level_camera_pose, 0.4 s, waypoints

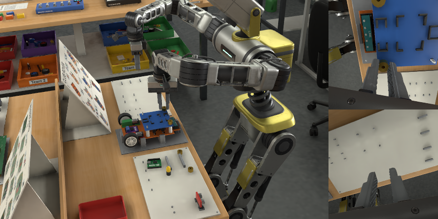R -156 797 1674, 0 100 0, -14 0 99, 23. L -41 854 1411, 0 100 0, -100 0 6, 17. Base. Camera 948, -2 53 85, 100 5 0
R461699668500600500486500599023 L490714603500600500400500506017 B500500500

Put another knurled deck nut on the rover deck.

L490714603500600500406500535000
